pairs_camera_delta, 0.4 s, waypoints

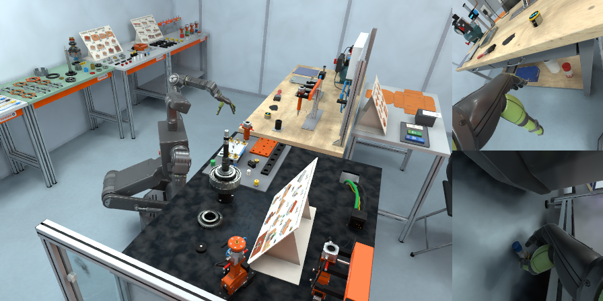R -137 736 2187, 47 86 21, 40 -42 82, 17, tips 15 25 124, 16 69 125, 6 44 74, -10 40 65, -21 39 59. L -3 -265 2272, -3 84 54, -97 10 -21, 96, tips 15 12 123, 21 -106 124, 4 -106 125, -13 -107 122, -28 -104 102. Base. Camera 1834, 3 -84 -54

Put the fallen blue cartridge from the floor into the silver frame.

R: position x=+5 y=+13 z=+6 rotation rx=-0.1 ry=-0.1 rz=+0.1 grip=+2 thumb thumb_x=+0 thumb_y=-2 thumb_z=+0 index index_x=-1 index_y=+1 index_z=+0 middle middle_x=+0 middle_y=+0 middle_z=+1 ring ring_x=+0 ring_y=+0 ring_z=+1 little little_x=+0 little_y=+0 little_z=-1 | L: position x=+0 y=+0 z=+0 | base forward=+0 left=+0 turn_left=+0.0
